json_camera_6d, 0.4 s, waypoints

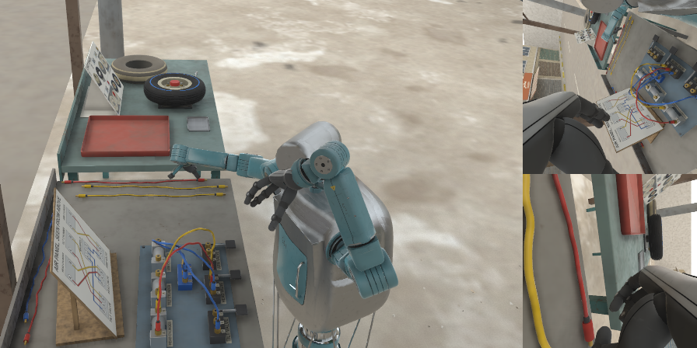R -270 1 2562, 50 60 62, -39 -48 79, 14, tips 18 27 106, 18 67 107, 6 44 74. L 2 90 1392, -57 81 14, 39 42 -82, 96, tips 15 12 123, 21 -106 124, 4 -106 125. Base. Camera 2153, 7 -87 -49
{"right": {"position": [-0.270, 0.001, 2.562], "rotation": [-0.771, 0.637, 0.002, -0.393, -0.478, 0.785], "gripper": 0.014, "thumb": [0.018, 0.027, 0.106], "index": [0.018, 0.067, 0.107], "middle": [0.006, 0.044, 0.074]}, "left": {"position": [0.002, 0.090, 1.392], "rotation": [0.722, 0.409, 0.558, 0.394, 0.419, -0.818], "gripper": 0.096, "thumb": [0.015, 0.012, 0.123], "index": [0.021, -0.106, 0.124], "middle": [0.004, -0.106, 0.125]}, "base": [0.000, 0.000, 0.000]}

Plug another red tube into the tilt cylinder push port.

{"right": {"position": [-0.253, 0.034, 2.591], "rotation": [-0.774, 0.633, -0.021, -0.405, -0.468, 0.785], "gripper": 0.014, "thumb": [0.018, 0.027, 0.106], "index": [0.017, 0.067, 0.108], "middle": [0.006, 0.044, 0.074]}, "left": {"position": [0.002, 0.090, 1.393], "rotation": [0.722, 0.409, 0.558, 0.395, 0.419, -0.818], "gripper": 0.096, "thumb": [0.015, 0.012, 0.123], "index": [0.021, -0.106, 0.124], "middle": [0.004, -0.106, 0.125]}, "base": [0.000, 0.000, 0.000]}
